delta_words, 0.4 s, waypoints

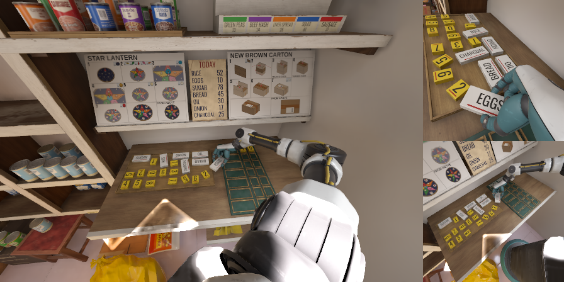R 37 601 526, -31 88 -36, -79 -2 62, 25, tips 15 19 124, 15 74 125, 6 45 63, -10 43 55, -22 42 51. Base. Head -45 40. Camera 660, 0 65 76, 100 0 0

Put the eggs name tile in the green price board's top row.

R right 8 away 44 cw 19 close 16t501511498i502489498m500499500r500500500l500500500 B500500499
